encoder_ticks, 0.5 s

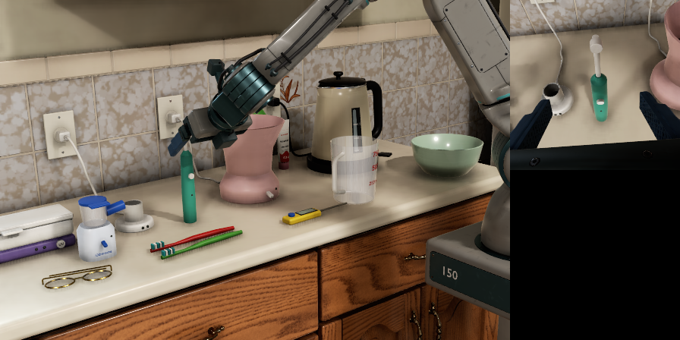R joints 46 24 12 109 -84 47 -64, 437 -458 175, -1 -82 -58, -100 1 1, 95. Torso joints 504. Camera 1091 682 492, -54 -79 -27, -82 57 -3
2573,2316,2188,3286,1095,2579,1325,95,504

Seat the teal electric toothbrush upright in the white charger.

2602,2419,2141,3226,1008,2517,1376,61,504
